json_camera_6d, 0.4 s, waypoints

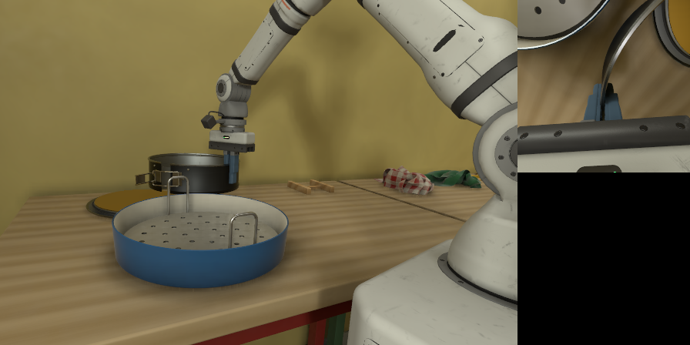R -73 15 813, -5 98 17, -87 -13 48, 3. Camera 249, 6 -98 -18
{"arm": {"position": [-0.073, 0.015, 0.813], "rotation": [-0.493, 0.128, -0.860, -0.869, -0.126, 0.479], "gripper": 0.003}}

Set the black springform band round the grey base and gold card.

{"arm": {"position": [-0.167, 0.009, 0.817], "rotation": [-0.034, 0.176, -0.984, -0.998, -0.066, 0.023], "gripper": 0.000}}
